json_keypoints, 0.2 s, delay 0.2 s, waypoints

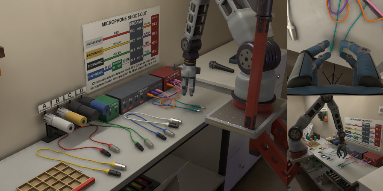R 594 -165 98, 1 0 -100, 40 -92 0, 25, tips 19 -20 147, 18 20 146, -18 20 147, -18 -20 147. Base. Camera -308 1359 866, 56 -72 -41, -79 -62 0
{"arm": {"points": [592.9, -164.5, 218.2, 584.6, -144.1, 98.1, 602.6, -185.2, 98.3], "thumb": [18.6, -20.5, 146.6], "index": [18.4, 20.4, 146.4], "middle": [-18.4, 20.2, 146.7], "ring": [-18.4, -20.1, 146.7]}, "base": [0.0, 0.0, 0.000]}

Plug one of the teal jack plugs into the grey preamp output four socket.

{"arm": {"points": [581.8, -162.7, 201.0, 576.3, -140.5, 81.1, 585.6, -184.4, 80.9], "thumb": [17.9, -20.9, 146.5], "index": [18.4, 21.4, 146.6], "middle": [-18.4, 20.1, 146.8], "ring": [-18.4, -20.0, 146.6]}, "base": [0.0, 0.7, 0.000]}
